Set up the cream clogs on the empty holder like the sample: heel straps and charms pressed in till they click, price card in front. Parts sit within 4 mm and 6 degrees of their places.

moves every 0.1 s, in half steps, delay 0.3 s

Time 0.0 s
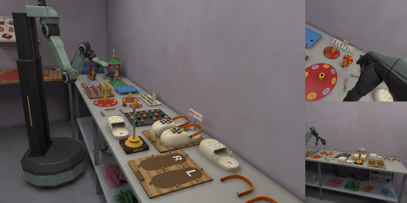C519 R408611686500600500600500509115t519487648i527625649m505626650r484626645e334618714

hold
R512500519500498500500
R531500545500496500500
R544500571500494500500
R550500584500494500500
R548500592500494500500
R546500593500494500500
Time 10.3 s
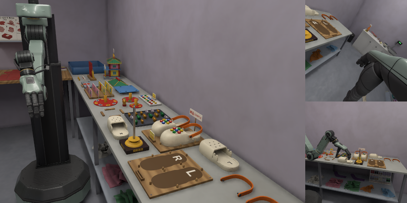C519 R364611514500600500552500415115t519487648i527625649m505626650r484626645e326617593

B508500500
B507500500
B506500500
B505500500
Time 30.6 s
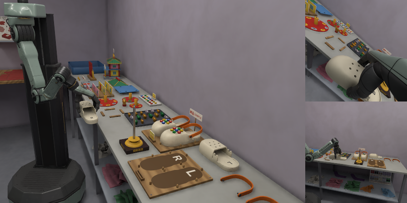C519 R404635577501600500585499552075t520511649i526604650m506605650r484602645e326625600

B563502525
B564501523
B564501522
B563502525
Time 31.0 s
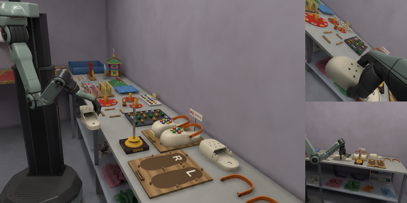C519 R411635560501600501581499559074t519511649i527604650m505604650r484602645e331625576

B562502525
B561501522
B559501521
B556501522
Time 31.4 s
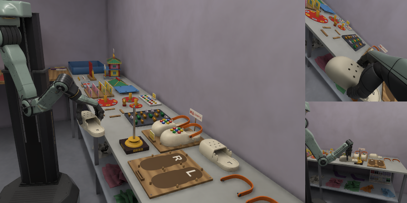C519 R419635540501600501576499565074t519511649i527604650m505604650r484602645e338625550

Rt501515499 B553501521
B550501519
B547501518
R500498500 B542501516
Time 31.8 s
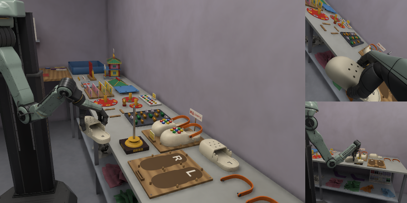C519 R427635522501600501572499570073t519511649i527604650m505604650r484602645e345625528

B537501514
B532501511
B527501509
B521501507
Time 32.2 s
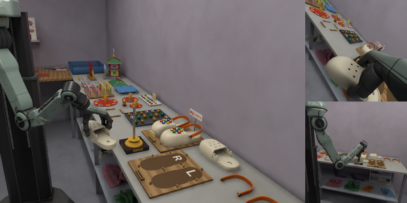C519 R435635510501600501568499574073t519511649i527604650m505604650r484602645e353625511

B516500505
B510500503
B504500503
B503500504
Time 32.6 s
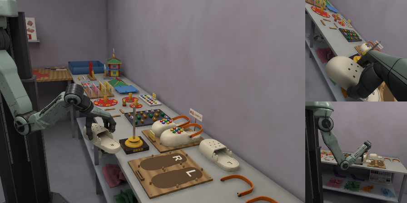C519 R439635503501600501566499575073t519511649i527604650m505604650r484602645e356625503

B507500506
B514501509
B520501512
B525501513
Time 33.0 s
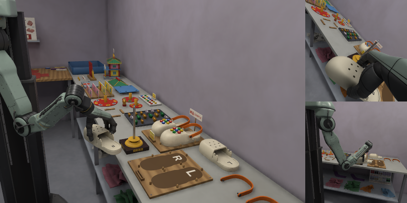C519 R440635502501600501565499576073t519511649i527604650m505604650r484602645e357625501

B530501514
B535501518
B540501521
B544501524
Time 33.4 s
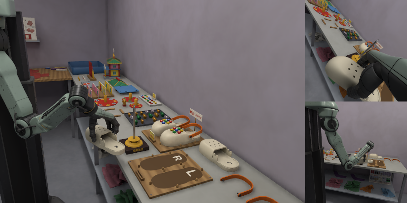C519 R445635498501600501562499579073t519511649i527604650m505604650r484602645e363625493

B548501527
B552502531
B555502533
R502500500 B558502533
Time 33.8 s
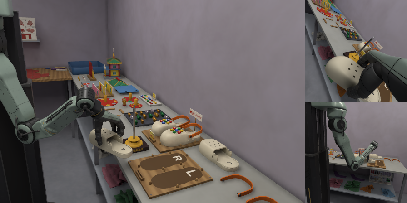C519 R454635490501600501556499583073t519511649i527604650m505604650r484602645e373625479

B560502534
B562502536
B563502536
B563502537
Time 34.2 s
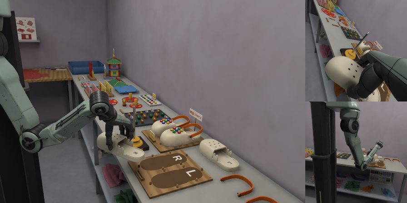C519 R467635482501600501547499588073t519511649i527604650m505604650r484602645e388625461

B563502537
B563502537
Rt502514499i499491500 B562502536
B561502536
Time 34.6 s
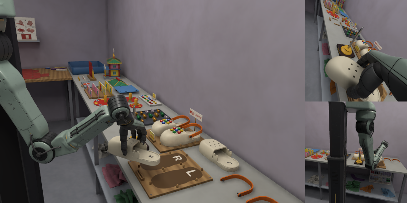C519 R483635474501600501536499593073t519511649i527604650m505604650r484602645e407625444

B559502535
B556502533
B553502531
B549502528
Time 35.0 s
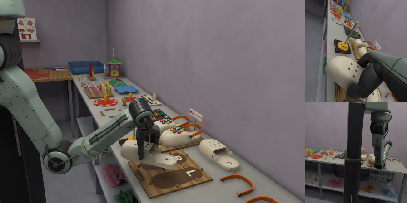C519 R499635468500600501525499597073t521511649i527604650m505603650r484601645e427625430

B545502526
Rt499514499 B541501523
B537501519
B532501517
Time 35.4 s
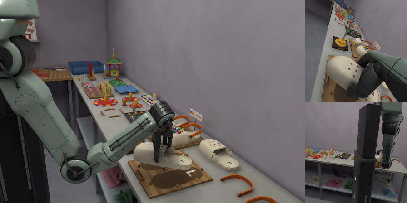C519 R514635465500600501516499599073t521511649i527604650m505603650r484601645e445625420

R498498500 B526501514
R498498500 B521501510
B515501507
B509500504
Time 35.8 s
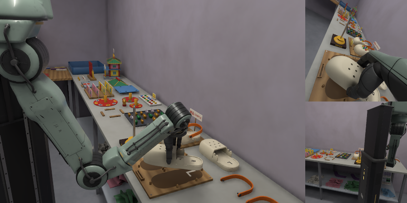C519 R523635463500600501509499600073t520512649i527604650m505603650r484601645e456625415

B504500502
hold
hold
hold
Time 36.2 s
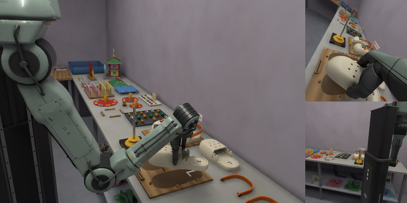C519 R527635462500600501507499600073t520512649i527604650m505603650r484601645e460625413

hold
hold
hold
hold
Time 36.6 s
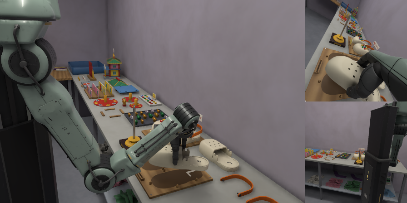C519 R527635462500600501507499600073t520512649i527604650m505603650r484601645e460625413

R489508530500488500500
R477520561500474500500t498514499
R471524578498466500500
R470526584500464498500
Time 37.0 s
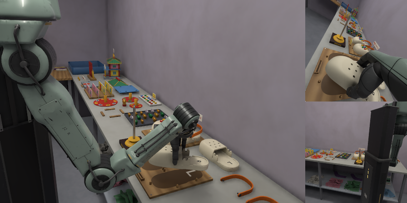C519 R527636463500600501506499600073t520511649i527604650m505603650r484601645e460625414

R470526586500464498500
R470526584500464500500
R472530574502468500500
R477534561502474500500
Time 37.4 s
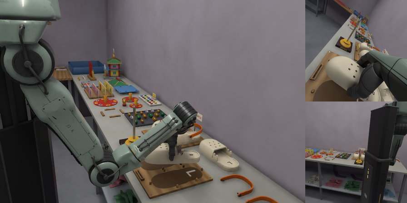C519 R520642481500600500480500598073t519512649i527604650m505604650r484602645e462623422

R486536536502484500500
R495534513
R498520502
R498506500500500498500t501514499
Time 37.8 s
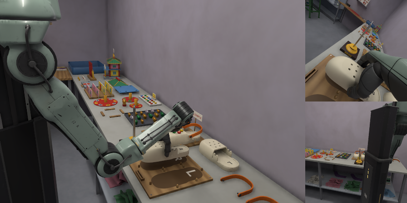C519 R515649496500600500458500591073t519512649i527603650m505604650r484602645e463621429

hold
R500498500
hold
hold
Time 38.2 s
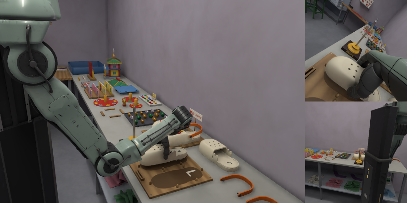C519 R514653497501600500457500590073t519512649i527603650m505603650r484602645e462621428

hold
R502500498
R505502497500498500500
R504508499
R502518498
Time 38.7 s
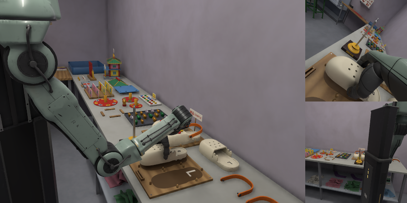C519 R515653497501600500457500590073t519512649i527603650m505603650r484602645e462621428

R500522500
R498520500
R498512500
hold
